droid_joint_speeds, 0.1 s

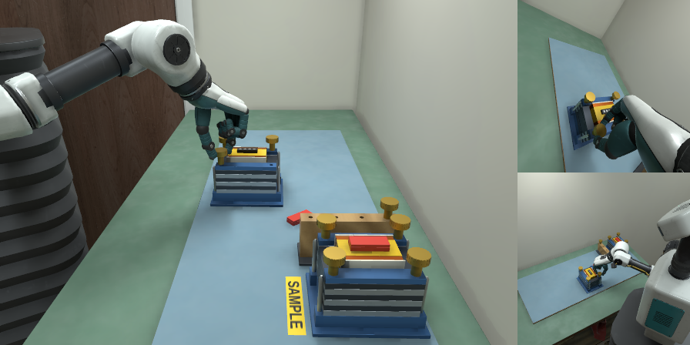R joints -10 28 121 29 -71 0, 395 -297 121, 1 0 -100, 97 26 1, 10, tips 16 29 124, 15 63 125, 7 45 70, -10 42 62, -21 40 56. Torso joints 449. Base. Camera 120 -961 398, 43 80 -41, 88 -47 -1

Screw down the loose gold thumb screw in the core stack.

[0.00, 0.00, 0.00, 0.00, 0.00, 0.00, 0.84, 0.000, 0.000, 0.000, 0.000, 0.000, 0.000, 0.000, 0.000, 0.000, 0.000, 0.000, 0.000, 0.000, 0.000, 0.000, 0.000, 0.000, 0.000, 0.00]
